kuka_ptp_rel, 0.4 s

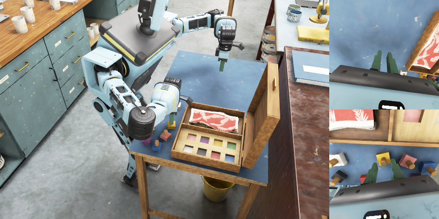R joints 116 33 -100 136 -99 83 -107, 318 -109 61, 0 0 -100, 50 -87 0, 38. L joints 116 62 -77 124 -84 100 -102, 415 277 177, 0 0 -100, 26 -97 0, 16. Torso joints 394. Base. Camera 782 -949 996, -38 63 -67, 86 51 0

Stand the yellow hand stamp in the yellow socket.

R: PTP_REL {A1 -2.45, A2 -0.21, A3 -2.09, A4 -0.96, A5 -3.81, A6 -1.05, A7 -0.14}
